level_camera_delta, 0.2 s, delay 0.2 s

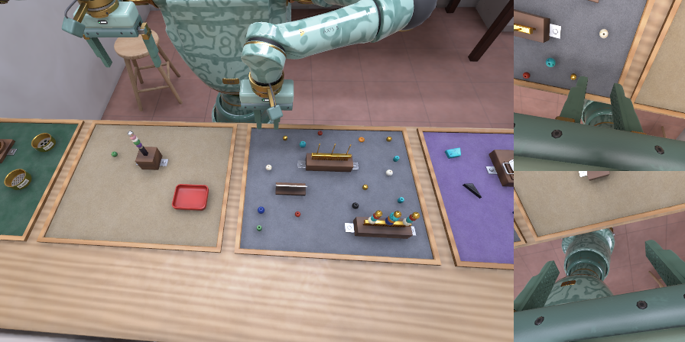R -311 399 528, 0 100 0, -100 0 6, 110. L 2 515 424, 0 100 1, -100 0 6, 31. Base. Camera 657, -4 87 49, 100 5 0

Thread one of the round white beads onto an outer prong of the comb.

R500500500 L497583459499501500500 B500500500
